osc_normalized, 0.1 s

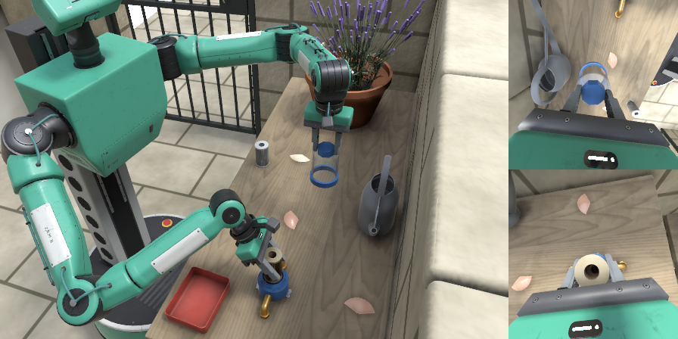R 678 -89 109, 52 14 -84, 27 -96 1, 45. L 665 189 278, 0 1 -100, -98 -21 -1, 44. Camera 1003 -616 974, -43 61 -66, 84 54 -5

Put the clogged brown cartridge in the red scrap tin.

[-0.041, -0.036, 0.081, -0.002, 0.000, -0.012, 0.35, -0.003, -0.001, 0.002, 0.000, 0.000, 0.000, 0.37]
